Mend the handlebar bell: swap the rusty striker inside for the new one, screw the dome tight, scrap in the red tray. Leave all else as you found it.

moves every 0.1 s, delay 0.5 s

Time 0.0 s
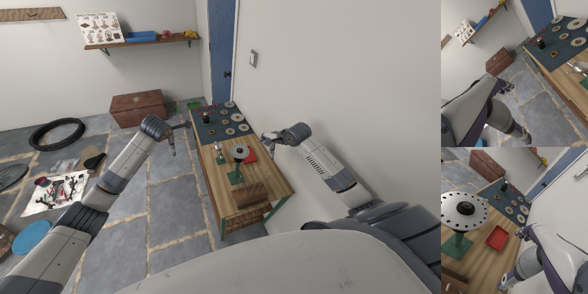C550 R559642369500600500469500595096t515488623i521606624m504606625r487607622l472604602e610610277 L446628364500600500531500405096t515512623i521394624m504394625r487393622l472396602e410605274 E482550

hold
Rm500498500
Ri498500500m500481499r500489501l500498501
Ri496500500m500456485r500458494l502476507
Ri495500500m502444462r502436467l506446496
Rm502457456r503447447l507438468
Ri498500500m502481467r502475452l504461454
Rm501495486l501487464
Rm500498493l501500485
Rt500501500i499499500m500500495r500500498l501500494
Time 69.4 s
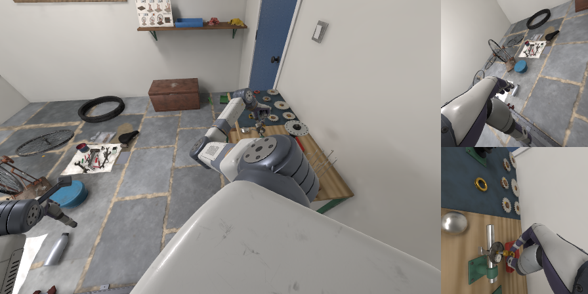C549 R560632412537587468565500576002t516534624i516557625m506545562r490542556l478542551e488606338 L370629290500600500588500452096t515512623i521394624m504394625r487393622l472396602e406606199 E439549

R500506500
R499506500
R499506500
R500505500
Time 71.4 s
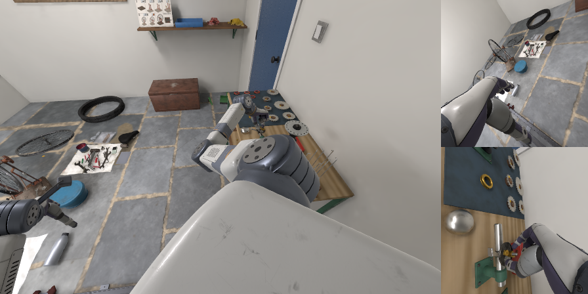C549 R560639412537587468565500576014t515527625i515567625m507544568r490540561l478540555e490608336 L370629290500600500588500452096t515512623i521394624m504394625r487393622l472396602e406606199 E439549

R500498500t500499500i500501500m500500502l500500501
R500494500
R500488500
R499483502501501501500
R496482505503501503500t500489500i500510500
R491487509505502506500t500478500i500522500
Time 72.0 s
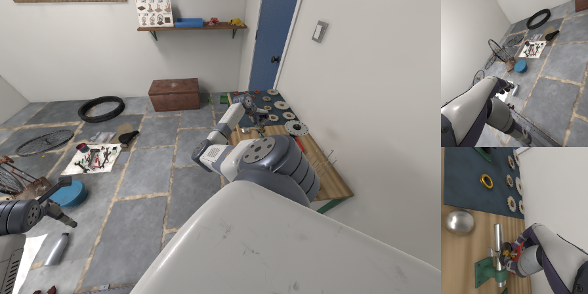C549 R560639412537587468565500576014t515526625i515568626m507543572r490540566l479539559e490608336 L370629290500600500588500452096t515512623i521394624m504394625r487393622l472396602e406606199 E439549

R486498514508503509500
R482510519510504512500
R480519522512504513500
R478525523513504514500e495494503
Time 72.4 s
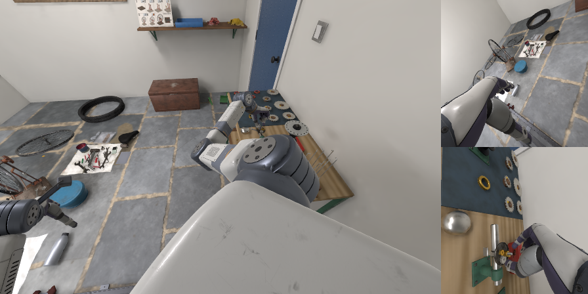C549 R560635412537587469565500576015t515525625i515569626m507543574r490540566l479539560e489607337 L370629290500600500588500452096t515512623i521394624m504394625r487393622l472396602e406606199 E439549

R479528522514504514500
R480529520513504513500
R484525516510503510500
R489518511507503507500
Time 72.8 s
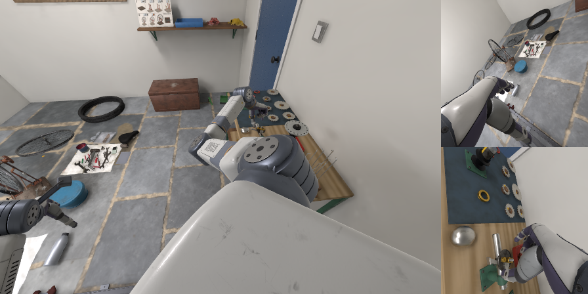C549 R555634418525594477568500573046t515505625i515590626m507543574r490540566l479539560e487603340 L370629290500600500588500452096t515512623i521394624m504394625r487393622l472396602e406606199 E439549

R495510506
R498504502502501501500
hold
hold
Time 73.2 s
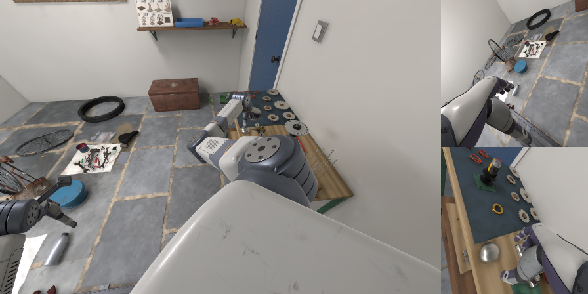C549 R546644427506600493572500569048t515503625i515590626m507543574r490540566l479539560e486601341 L370628290500600500588500452096t515512623i521394624m504394625r487393622l472396602e406605199 E439549

hold
R500503500t500501500i500498500
R500507500t500507500i500492500m500500499r500500498l500501499
R500513500t500502500i500498500m500500501r500500499l500501500
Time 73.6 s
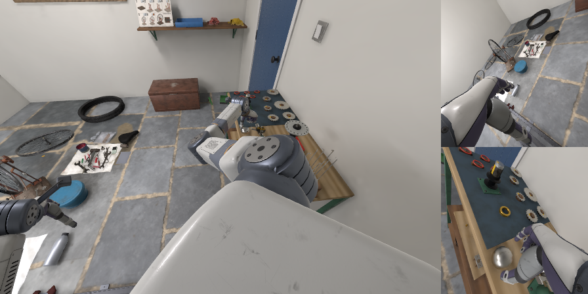C549 R542649431500600500574500567048t515503625i515590626m507543574r490540566l479539560e487602340 L370628290500600500588500452096t515512623i521394624m504394625r487393622l472396602e406605199 E439549

R500517500t500509500i500492500m500500499r500500498l500501499
R500520500t500498500i500503500m500500501r500500501l500500501
R500520500t500503500i500496500
R500515499t500502500i500496500
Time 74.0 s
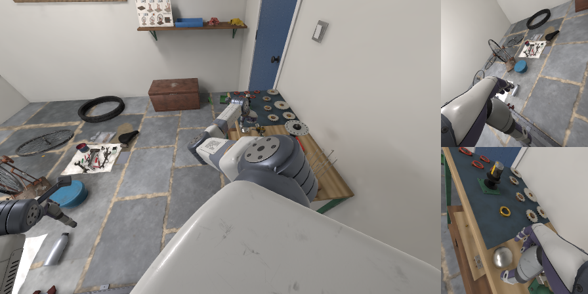C549 R542650431500600500574500567048t515504625i515590626m507543574r490540566l479539560e487602340 L370628290500600500588500452096t515512623i521394624m504394625r487393622l472396602e406605199 E439549

R500510500t500502500i500497500
Rt500502500i500496500
R500502500t500503500i500501500
hold
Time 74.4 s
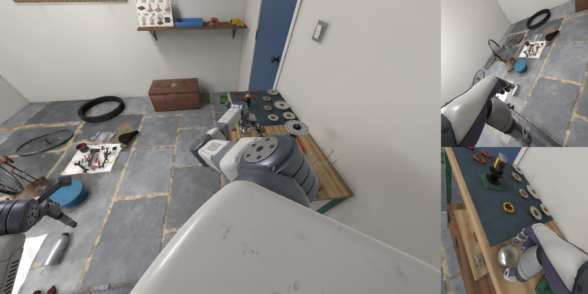C549 R542657431500600500574500567040t515509625i515585626m507543574r490540565l478540559e488604339 L370628290500600500588500452096t515512623i521394624m504394625r487393622l472396602e406605199 E439549

Rt500502500i500496500
Rt501508499i501489499m500500498r500500498l501500498
R500498500t501515498i501482497m500500497r500500497
R500494500t501517498m500500497l501500497
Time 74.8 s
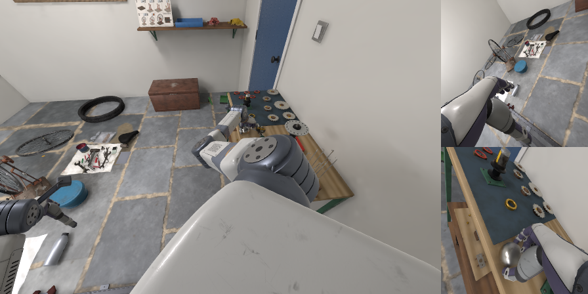C549 R542661431500600500574500567037t515510625i515581626m507543574r490540566l478539560e490606339 L370628290500600500588500452096t515512623i521394624m504394625r487393622l472396602e406605199 E439549

R500485499500499500500t501519497i502482497m500500497r500500497
R502476498500498500500m500500497r500500497l501500497
R506467496500496500500m500500497
R511461493500493500500m500500497r500500497l500500498
R516458489500489500500m500500497l500500498
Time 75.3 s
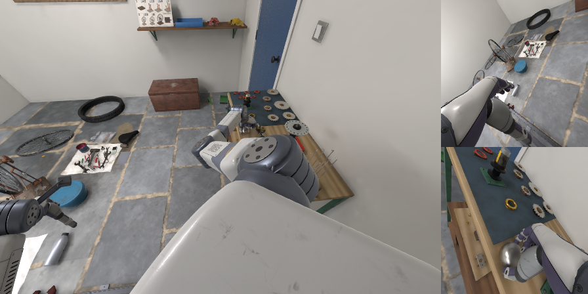C549 R542661430500600500574500567034t515512625i515580625m507544573r490540564l479539558e490606339 L370628290500600500588500452096t515512623i521394624m504394625r487393622l472396602e406605199 E439549

R521458484500486500500
R524463479500484500500m500500497r500501497l500501498e504497505
R526471474500482500500
R524483472500483500500
